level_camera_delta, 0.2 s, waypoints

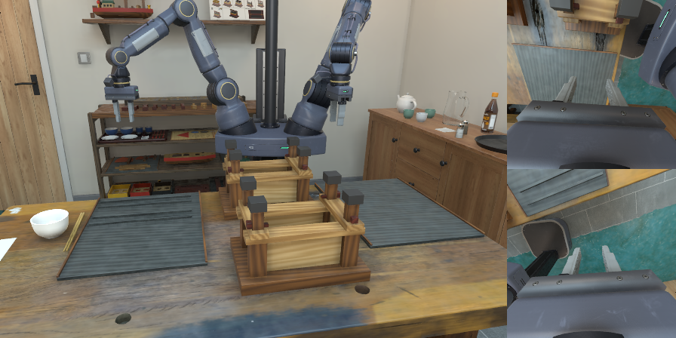R -486 281 1357, 0 100 0, -100 0 4, 40. L 290 265 1253, 0 100 0, -17 0 98, 56. Base. Camera 562, 0 34 94, 100 0 0

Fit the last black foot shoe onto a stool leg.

R500500500501499500500 L518504500500501499500 B500500500
